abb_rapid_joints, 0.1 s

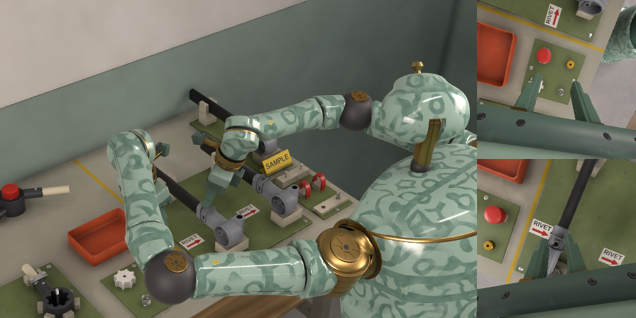R joints 111 -14 -91 65 -123 91 19, 541 179 106, 27 19 -94, 57 -82 -1, 24. L joints 124 71 -94 98 -108 117 -94, 496 369 175, 2 -26 -97, -100 -9 0, 45. Torso joints 214. Base. Camera -529 1110 1249, 59 -56 -59, -66 -75 5
T_ROB_R: MoveAbsJ [110.8,-14.0,-91.1,64.9,-123.4,91.1,19.0], vmax, fine, tool0;
T_ROB_R: g_MoveTo 24.4;
T_ROB_L: MoveAbsJ [123.6,70.6,-94.0,97.5,-108.1,117.1,-94.1], vmax, fine, tool0;
T_ROB_L: g_MoveTo 44.8;
Set_torso [214.0];
Set_base [0.0,0.0,0.0];

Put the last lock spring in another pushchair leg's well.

T_ROB_R: MoveAbsJ [112.6,-8.7,-90.7,73.0,-123.7,93.1,23.0], vmax, fine, tool0;
Set_base [0.2,0.1,0.0];
